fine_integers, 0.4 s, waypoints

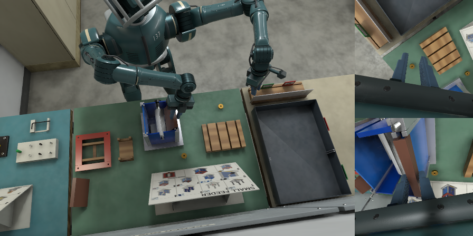R 447 18 190, 19 -34 -92, 21 93 -30, 21. L 494 378 274, 23 8 -97, 48 -87 4, 24. Base. Camera 821 -115 1209, -33 13 -93, 37 93 0
44680,1813,19033,2579,28623,-4746,2118,49377,37781,27418,-29983,-7815,-3780,2365,0,0,0

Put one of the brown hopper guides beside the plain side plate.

44680,1813,18033,2583,28722,-4738,0,49362,37721,27479,-29987,-7819,-3777,2365,3,-7,1
